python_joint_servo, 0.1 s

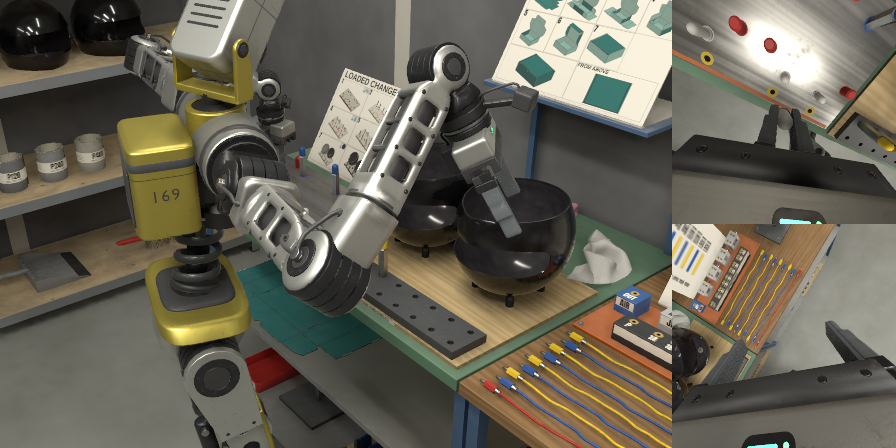R joints 162 90 -114 113 -96 115 -134, 337 -475 486, 43 -25 -87, -50 -86 0, 110. L joints 74 107 -93 118 83 -69 44, 266 486 168, 5 3 -100, 53 -84 0, 17. Torso joints 476. Base. Camera -184 -1278 954, 29 84 -47, 94 -33 -2
right.servo_j([2.822, 1.565, -1.994, 1.977, -1.667, 2.002, -2.331])
right.gripper.move(0.110)
left.servo_j([1.295, 1.873, -1.622, 2.056, 1.453, -1.206, 0.771])
left.gripper.move(0.017)
torso.move(0.476)
base.move(0.000, 0.000, 0.000)

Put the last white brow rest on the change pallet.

right.servo_j([2.822, 1.567, -1.994, 1.980, -1.668, 2.002, -2.330])
left.servo_j([1.307, 1.924, -1.636, 1.919, 1.501, -1.182, 0.577])
left.gripper.move(0.000)
torso.move(0.477)
